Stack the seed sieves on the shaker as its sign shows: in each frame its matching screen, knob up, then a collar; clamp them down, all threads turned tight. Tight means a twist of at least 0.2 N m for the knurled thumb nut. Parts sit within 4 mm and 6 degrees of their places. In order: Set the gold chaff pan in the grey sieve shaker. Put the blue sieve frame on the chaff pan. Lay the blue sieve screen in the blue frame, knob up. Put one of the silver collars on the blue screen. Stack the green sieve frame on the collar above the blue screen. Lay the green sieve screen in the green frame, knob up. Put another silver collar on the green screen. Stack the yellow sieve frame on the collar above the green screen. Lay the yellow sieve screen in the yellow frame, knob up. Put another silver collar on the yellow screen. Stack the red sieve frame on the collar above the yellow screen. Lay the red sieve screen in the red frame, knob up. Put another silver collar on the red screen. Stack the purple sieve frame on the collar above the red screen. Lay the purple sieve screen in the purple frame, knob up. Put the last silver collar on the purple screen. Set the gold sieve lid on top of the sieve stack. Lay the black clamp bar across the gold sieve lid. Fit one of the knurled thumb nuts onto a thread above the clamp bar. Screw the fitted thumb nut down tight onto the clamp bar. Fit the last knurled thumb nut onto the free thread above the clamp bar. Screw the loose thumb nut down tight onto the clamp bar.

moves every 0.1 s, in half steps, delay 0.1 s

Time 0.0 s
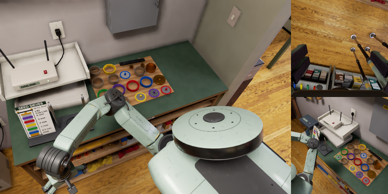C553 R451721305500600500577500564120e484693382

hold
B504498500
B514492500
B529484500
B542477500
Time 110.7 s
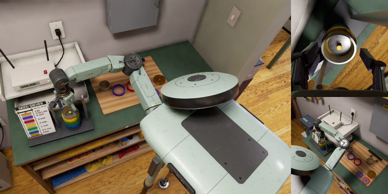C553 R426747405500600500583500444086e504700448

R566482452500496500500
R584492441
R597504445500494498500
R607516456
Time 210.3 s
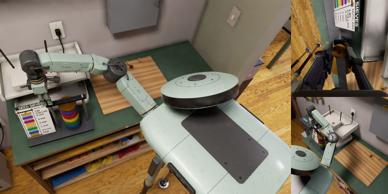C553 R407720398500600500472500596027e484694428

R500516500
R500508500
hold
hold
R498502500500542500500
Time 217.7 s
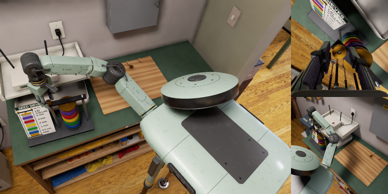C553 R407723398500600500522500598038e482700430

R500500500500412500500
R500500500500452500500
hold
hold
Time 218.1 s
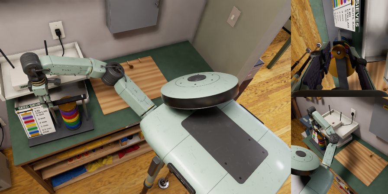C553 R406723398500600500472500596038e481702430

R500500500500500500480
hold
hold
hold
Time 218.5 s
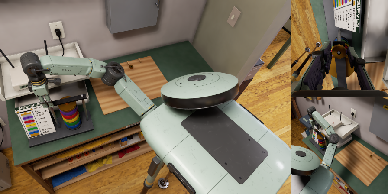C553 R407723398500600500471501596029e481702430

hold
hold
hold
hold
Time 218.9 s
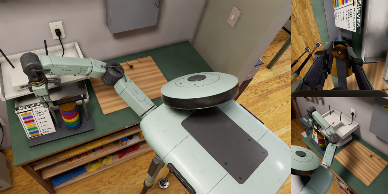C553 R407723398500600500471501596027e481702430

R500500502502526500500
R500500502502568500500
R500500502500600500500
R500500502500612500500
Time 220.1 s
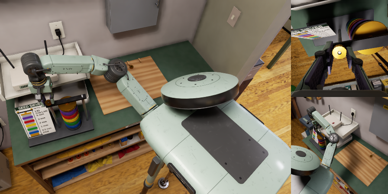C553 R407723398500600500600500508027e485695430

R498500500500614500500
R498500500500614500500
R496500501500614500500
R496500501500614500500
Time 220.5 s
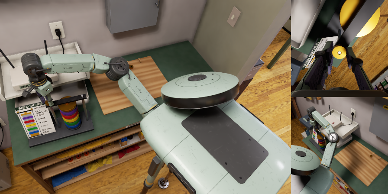C553 R407723398500600500575500434027e487691429

R496500501500612500500e499498496
R496500501500614500500
R496500501500614500500e496506501
R496500501500614502500
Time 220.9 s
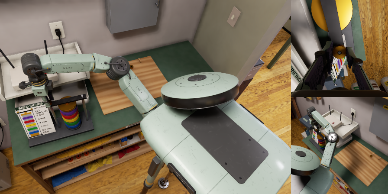C553 R407723398501600500506500400027e487689428

R496500501500612502500e502498500
R496500503500614500500e498504500
R496500503500612500500
R496500503500616502500e500500502
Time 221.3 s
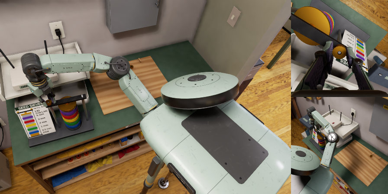C553 R407723398501600500426500433027e487689428

R496500503502614502500e498504500
R496500503502612500500
R496500503500612500500e498500500
R496500503500612500500e498502502
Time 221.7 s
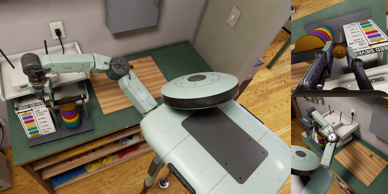C553 R407723398500600500400500497027e487689428

R498500502500614500500
R498500502500612500500
R498500502500590500500
R498500502500546500500
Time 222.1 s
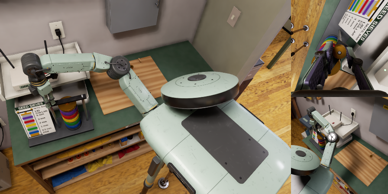C553 R407723398500600500434500575027e489687427

hold
R498500502500502500500
hold
hold
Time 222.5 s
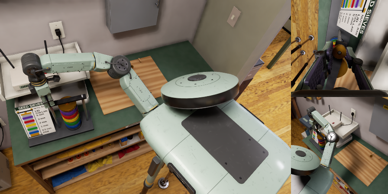C553 R407723398500600500444500583027e489686427

R498500502500498500511
hold
hold
hold
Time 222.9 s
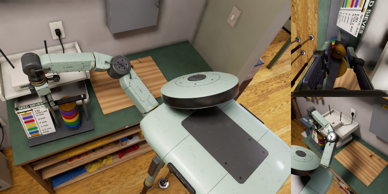C553 R406723399500600500444500583035e489686427

hold
hold
R500500500500476500500
R500500500500434500500
R500500500500402500500
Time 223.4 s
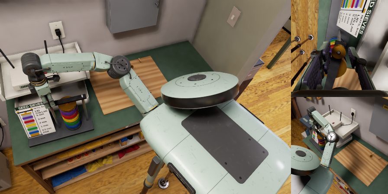C553 R407723398500600500439500579038e489687427

R500500500500388500500
R500500500500388500500
R500500500500386500500
R500500500500388502500
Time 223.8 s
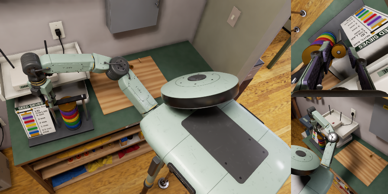C553 R406723398500600500402500518038e487690428

R500500500500388502500
R500500500500388500500
R500500500502388500500e488524502
R500500500500386500500
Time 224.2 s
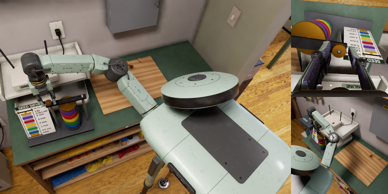C553 R407723398500600500418500443038e485694429

R500502500500386500500
R500500500500388500500
R500500498500388500500
R500500500500386500500
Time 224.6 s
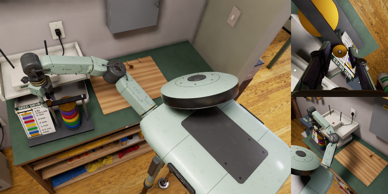C553 R407723398500600500493500400038e483699430

R500500500500386500500
R500500502500386500500e504496501
R500500500500388500500
R500500500500386502500
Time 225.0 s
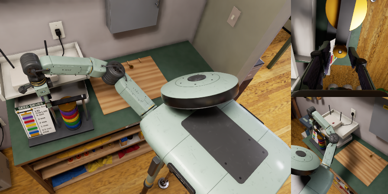C553 R406723398500600500566500425038e482699430

R500500500500386500500
R500502502500386500500e502496502
R500500500500388500500
R502498500500388500500
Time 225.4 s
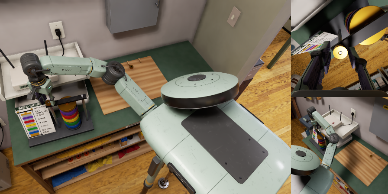C553 R406723398500600500600500496038e482699430

R500500500500386500500
R498502500500388500500e506492499
R500500500500386500500
R502498500500386500500
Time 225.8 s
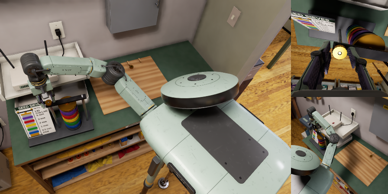C553 R406723398500600500580500560038e482700430

R500500498500388500500
R498502500500388500500
R500500500500388500500
R500500500500412500500
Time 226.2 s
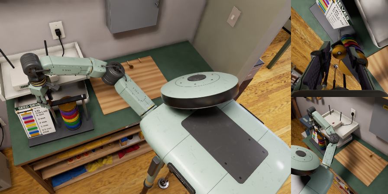C553 R406723398500600500512500599038e481701430

R500500500500452500500
hold
hold
R500500500500502500480
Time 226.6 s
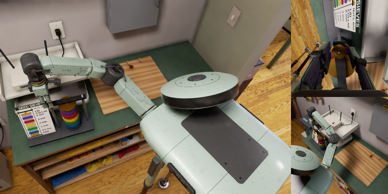C553 R406723398500600500471500596038e481702430

hold
R500500500500500500500
hold
hold
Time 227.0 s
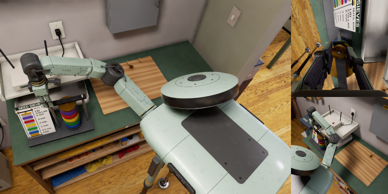C553 R407723398500600500472500596028e481702430

hold
hold
hold
R500500500500524500500
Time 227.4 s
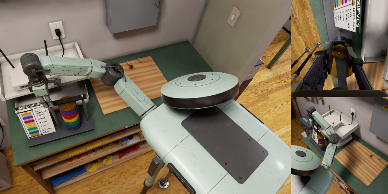C553 R407723398500600500472500596027e481702430

R500500500500566500500
R500500500500600500500
R500500500500610500500
R500500500500614500500
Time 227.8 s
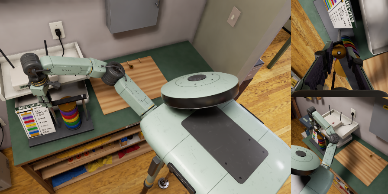C553 R407723398500600500520500598027e482700430

R500500500500612500500
R498500500500612500500
R498500500500614500500
R498500498500612500500
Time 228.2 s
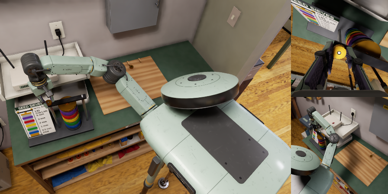C553 R407723399500600500578500562027e483698430

R498500498500612500500
R496500499500612500500
R496500501500612500500
R496500501500614500500
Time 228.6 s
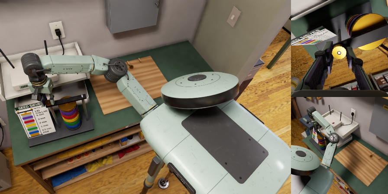C553 R407723398500600500599500488027e485695430

R496500501500614500500
R496500501500614500500
R496500501500614500500
R496500501500614500500
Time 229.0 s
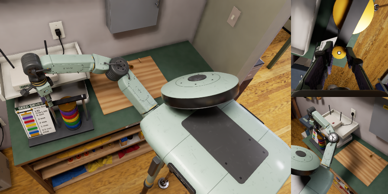C553 R407723398500600500561500421027e487692429

R496500503500612500500e502494498
R496500503500616500500
R496500503500612500500e498502500
R496500503502614500500e498502498
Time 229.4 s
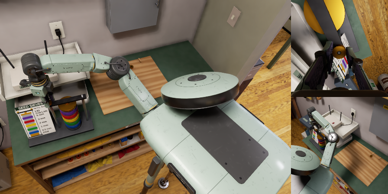C553 R407723398501600500486500401027e488689428

R496500503502614500500
R496500503502612500500e498502498
R496500503502612500500
R498500502502614500500e500502500
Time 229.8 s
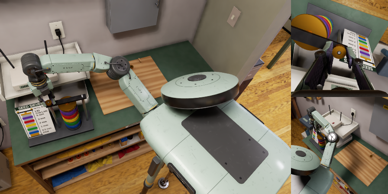C553 R407723398500600499414500449027e487689428

R498500502502614500500e498504500
R498500502502614500500
R498500502500614500500
R498500502500614500500
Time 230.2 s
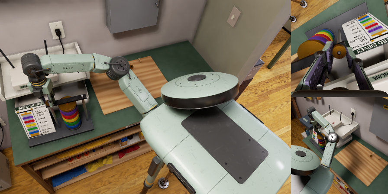C553 R407723398500600500401500516027e487689428

R498500502500612500500
R498500502500590500500
R500500502500548500500
hold
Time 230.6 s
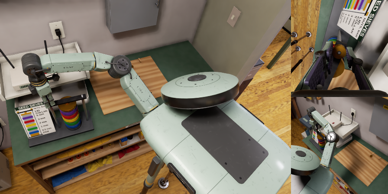C553 R407723398500600500439500579027e490685426

hold
hold
R498500500500500500511
hold
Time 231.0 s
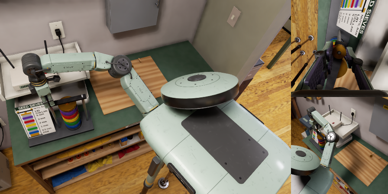C553 R407723398500600500444500583027e490685426

hold
hold
hold
hold
R500500500500476500500
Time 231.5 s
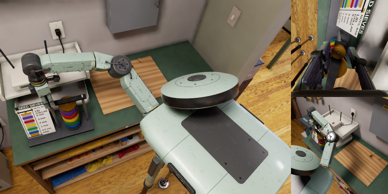C553 R406723398500600500444500583038e490685426

R500500500500434500500
R500500500500400500500
R500500500500386500500
R500500500500386500500
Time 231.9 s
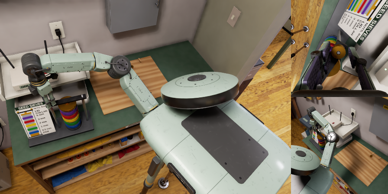C553 R406723398500600500417500555038e489687427

R500500500502388500500
R500500500502390500500
R500500500500388500500
R500500500500388500500
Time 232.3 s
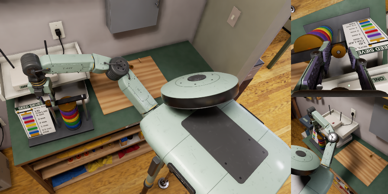C553 R406723398500600500402500478038e487691428

R500500500500388500500
R502500500500388500500
R500500500500388500500
R500500500500386500500
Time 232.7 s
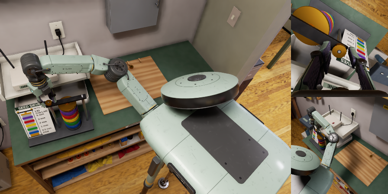C553 R406723398500600500446500416038e485694429

R500500500500386500500
R500500500500386500500e490522503
R500500500500384500500
R500500500500386500500
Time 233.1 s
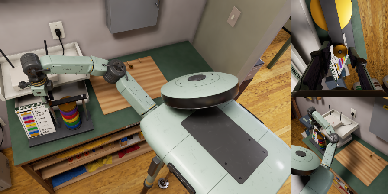C553 R407723398500600500533500406038e483699430

R500500500500388500500e498504500
R500500500500388500500e504494499
R500500500500388500500
R500500502500388500500
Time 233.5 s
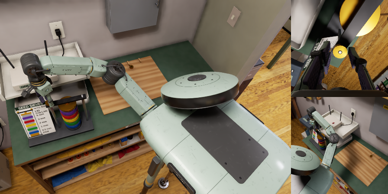C553 R406723398500600500586500448038e482699430

R500500500500388500500
R500500500500386500500e504494499
R500498498500386500500
R500498500500388500500
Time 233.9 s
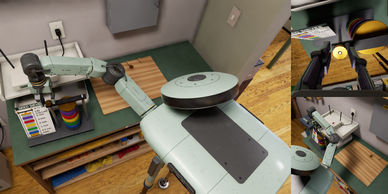C553 R406723398500600500597500525038e482700430

R500500500500386500500
R500502502500388500500e504492501
R500500500500388500500
R500498500500386500500
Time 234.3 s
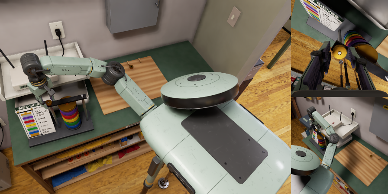C553 R406723398500600500551500586038e482700430

R500500500500386500500
R500502500500412500500
R500500500500452500500
hold
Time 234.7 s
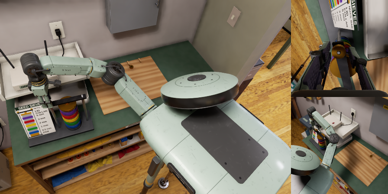C553 R407723398500600500479500598038e482701430

R500500500
R500500500500502500480
hold
hold
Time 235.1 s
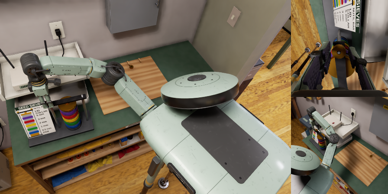C553 R407723398500600500472500596037e481701430

hold
hold
hold
hold
